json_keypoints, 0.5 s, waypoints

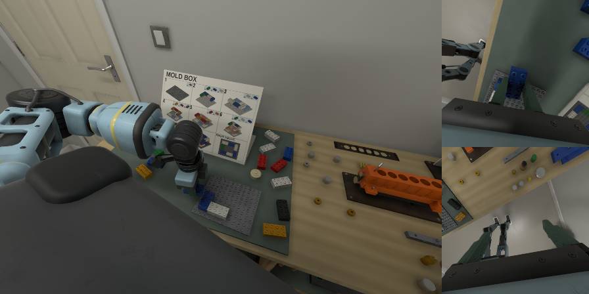R 368 -330 332, 0 0 -100, 0 -100 0, 110. L 337 280 77, 0 1 -100, 92 39 1, 30. Base. Head 33 45. Camera 129 44 564, 59 38 -71, 54 -84 0
{"right": {"points": [367.6, -330.4, 451.8, 368.1, -265.3, 331.8, 368.1, -395.3, 331.7]}, "left": {"points": [336.9, 279.0, 197.4, 360.4, 290.2, 77.6, 314.1, 270.7, 77.3]}, "base": [0.0, 0.0, 0.000], "head": [0.576, 0.787]}

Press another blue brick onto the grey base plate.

{"right": {"points": [367.6, -330.6, 451.8, 367.9, -265.3, 331.9, 368.0, -395.3, 331.6]}, "left": {"points": [345.0, 153.5, 197.1, 355.1, 157.4, 77.2, 335.3, 152.7, 77.1]}, "base": [0.2, -0.1, 0.000]}
